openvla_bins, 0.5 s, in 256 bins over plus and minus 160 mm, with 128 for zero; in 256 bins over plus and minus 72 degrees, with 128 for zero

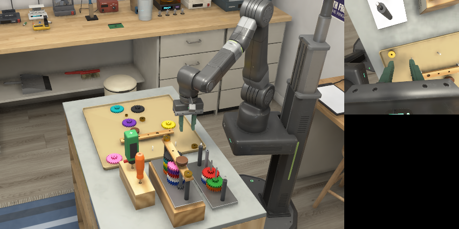R 59 51 1700, -2 84 54, -98 9 -18, 36. Base. Camera 1084, 3 -84 -55

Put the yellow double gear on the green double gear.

93 109 211 128 126 127 84 128 128 128
